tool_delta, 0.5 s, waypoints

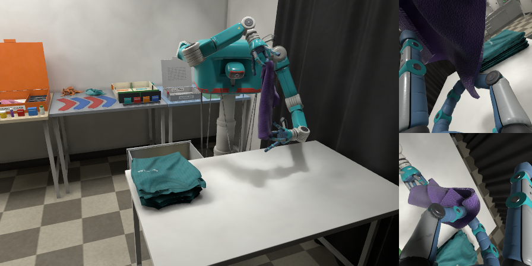R 313 228 1379, 38 75 -54, -77 -6 -63, 3, tips 0 -7 119, 83 0 119, 0 10 120, -75 0 122. L 378 592 1385, -91 -7 -40, -38 -16 91, 1, tips 0 8 121, 82 0 119, 0 -7 120, -85 0 117. Base. Camera 1615, 1 39 92, 100 -3 0

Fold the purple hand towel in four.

R474554514518513492497t500516489i501500499m500475480r500500500 L547491438509473510499t500482487i503500498m500526479r499500500 B500500500
